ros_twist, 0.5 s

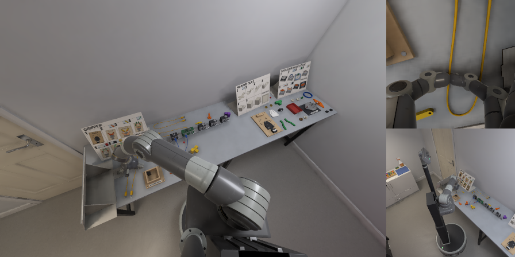R 319 617 6, 0 2 -100, -9 100 2, 0, tips 0 -12 159, 30 117 163, 0 6 161, -30 112 167. Base. Camera 11 160 1044, 56 2 -83, 4 -100 0

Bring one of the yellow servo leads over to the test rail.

twist: {linear: {x: 0.001, y: -0.002, z: 0.153}, angular: {x: 0.00, y: 0.00, z: 0.00}}
gripper: {position: 0.000}
thumb: {thumb_x: 0.000, thumb_y: 0.000, thumb_z: 0.000}
index: {index_x: 0.000, index_y: -0.011, index_z: 0.007}
middle: {middle_x: 0.000, middle_y: 0.003, middle_z: 0.002}
ring: {ring_x: 0.000, ring_y: -0.020, ring_z: 0.009}
cmd_vel: {linear: {x: 0.000, y: 0.000}, angular: {z: 0.000}}
